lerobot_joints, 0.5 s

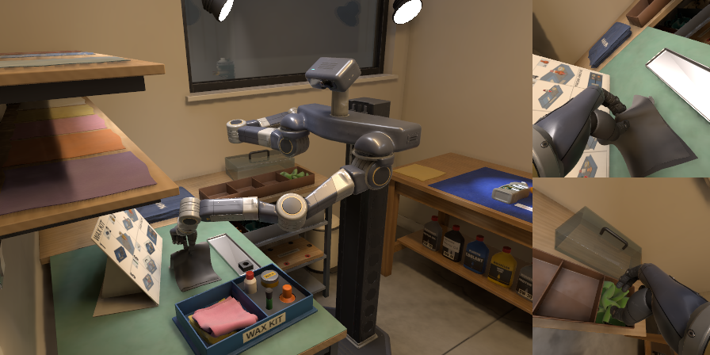R joints 72 93 82 110 -60 -87 -75, -121 -571 1005, 0 0 -100, -28 -96 0, 36, tips 15 21 124, 24 72 125, 6 72 125, -10 40 66, -21 39 59. L joints -11 76 -56 23 89 -73 -70, 598 -114 889, 1 -3 -100, 7 100 -3, 2, tips 17 -38 123, 24 -55 125, 7 -55 125, -11 -43 56, -22 -42 51. Torso joints 546. Base. Camera 955 988 1576, -49 -80 -35, -85 53 -3
{"right_j1.pos": 72.1, "right_j2.pos": 92.9, "right_j3.pos": 81.8, "right_j4.pos": 109.9, "right_j5.pos": -59.8, "right_j6.pos": -87.2, "right_j7.pos": -75.1, "right_grip.pos": 38, "right_thumb_x.pos": 15.0, "right_thumb_y.pos": 21.1, "right_thumb_z.pos": 124.3, "right_index_x.pos": 23.6, "right_index_y.pos": 72.3, "right_index_z.pos": 125.1, "right_middle_x.pos": 6.3, "right_middle_y.pos": 72.2, "right_middle_z.pos": 125.2, "right_ring_x.pos": -9.9, "right_ring_y.pos": 40.0, "right_ring_z.pos": 66.1, "right_little_x.pos": -21.3, "right_little_y.pos": 39.4, "right_little_z.pos": 59.4, "left_j1.pos": -11.1, "left_j2.pos": 76.1, "left_j3.pos": -56.0, "left_j4.pos": 23.2, "left_j5.pos": 89.3, "left_j6.pos": -73.4, "left_j7.pos": -69.7, "left_grip.pos": 2, "left_thumb_x.pos": 16.5, "left_thumb_y.pos": -37.8, "left_thumb_z.pos": 123.1, "left_index_x.pos": 23.8, "left_index_y.pos": -55.3, "left_index_z.pos": 124.9, "left_middle_x.pos": 7.1, "left_middle_y.pos": -55.1, "left_middle_z.pos": 124.7, "left_ring_x.pos": -10.5, "left_ring_y.pos": -42.6, "left_ring_z.pos": 55.9, "left_little_x.pos": -22.2, "left_little_y.pos": -41.7, "left_little_z.pos": 51.3, "t1.pos": 546.4, "forward.pos": 0.0, "left.pos": 0.0, "turn_left.pos": 0.0}

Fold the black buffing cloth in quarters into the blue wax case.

{"right_j1.pos": 72.1, "right_j2.pos": 92.9, "right_j3.pos": 81.8, "right_j4.pos": 109.9, "right_j5.pos": -59.8, "right_j6.pos": -87.2, "right_j7.pos": -75.1, "right_grip.pos": 37, "right_thumb_x.pos": 15.2, "right_thumb_y.pos": 21.0, "right_thumb_z.pos": 124.3, "right_index_x.pos": 23.6, "right_index_y.pos": 72.4, "right_index_z.pos": 125.1, "right_middle_x.pos": 6.3, "right_middle_y.pos": 72.3, "right_middle_z.pos": 125.2, "right_ring_x.pos": -9.9, "right_ring_y.pos": 40.0, "right_ring_z.pos": 66.2, "right_little_x.pos": -21.0, "right_little_y.pos": 39.4, "right_little_z.pos": 59.4, "left_j1.pos": -8.8, "left_j2.pos": 79.6, "left_j3.pos": -58.1, "left_j4.pos": 26.6, "left_j5.pos": 91.6, "left_j6.pos": -76.4, "left_j7.pos": -66.1, "left_grip.pos": 0, "left_thumb_x.pos": 18.0, "left_thumb_y.pos": -59.3, "left_thumb_z.pos": 113.9, "left_index_x.pos": 21.1, "left_index_y.pos": -43.9, "left_index_z.pos": 120.3, "left_middle_x.pos": 5.5, "left_middle_y.pos": -44.9, "left_middle_z.pos": 119.0, "left_ring_x.pos": -10.7, "left_ring_y.pos": -42.9, "left_ring_z.pos": 55.6, "left_little_x.pos": -21.9, "left_little_y.pos": -41.6, "left_little_z.pos": 51.2, "t1.pos": 546.4, "forward.pos": 0.0, "left.pos": 0.1, "turn_left.pos": 0.0}
